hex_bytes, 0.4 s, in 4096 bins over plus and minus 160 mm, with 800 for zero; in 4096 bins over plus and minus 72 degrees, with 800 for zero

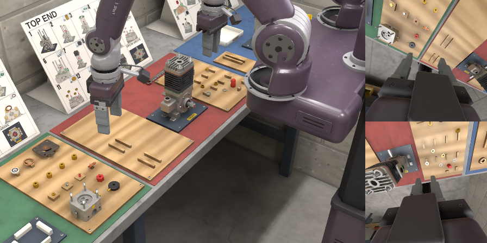R 97 730 1351, -1 100 0, 60 1 80, 25. L -165 737 999, 0 100 0, 26 0 97, 68. Base. Camera 1771, 1 59 80, 100 -2 0

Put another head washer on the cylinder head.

72BAB2CE87F98008D3BC78057FE803800800800471800800800
